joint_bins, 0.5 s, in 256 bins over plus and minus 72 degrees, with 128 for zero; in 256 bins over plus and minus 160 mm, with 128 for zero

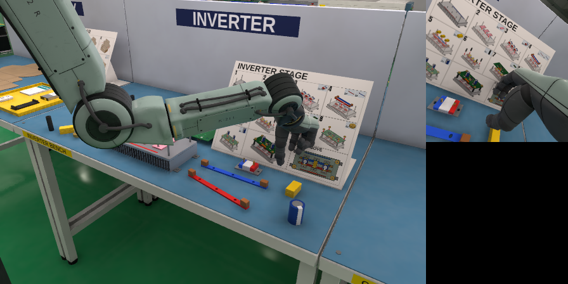R joints 44 12 86 29 -66 -36, 568 -309 89, 12 9 -99, 98 -19 10, 53, tips 19 20 149, 31 92 150, 8 93 150, -13 48 80. Torso joints 763. Base. Camera -176 -541 517, 75 47 -46, 54 -84 0

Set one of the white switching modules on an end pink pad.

127 129 127 128 129 128 119 128 128 128 128 128 128 128 128 128 128 128 128 128 90 125 145
